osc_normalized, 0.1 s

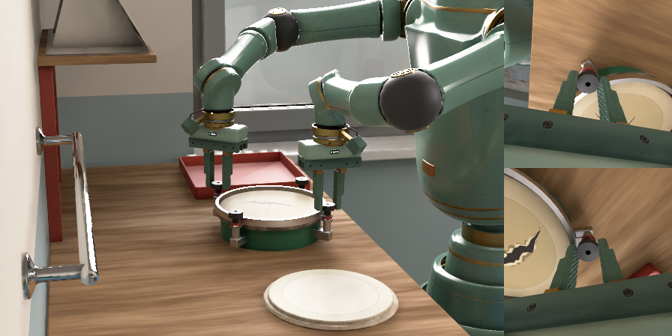R 577 -92 86, 0 0 -100, 79 -62 0, 27. L 400 87 86, 1 0 -100, 100 5 1, 27. Base. Camera 878 1514 583, -22 -94 -28, -97 22 0

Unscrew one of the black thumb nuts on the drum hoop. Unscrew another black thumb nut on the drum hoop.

[0.000, 0.000, 0.000, 0.008, 0.003, 0.349, 0.62, -0.003, 0.000, 0.001, -0.002, -0.011, 0.368, 0.62, 0.000, 0.000, 0.000]
